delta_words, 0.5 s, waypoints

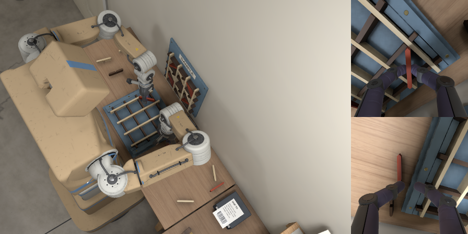R 111 1524 483, 0 100 0, -73 0 68, 15, tips 0 -16 146, 0 15 146. L 20 1529 686, 6 100 -5, 21 4 98, 2, tips 0 8 145, 0 -10 146. Base. Camera 2444, 10 93 36, 99 -10 0

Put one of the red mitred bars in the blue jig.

R right 0 close 1t500501500 L right 2 down 9 near 1 tipaway 1 tipleft 4 close 2t500480489i500531482 B500500500
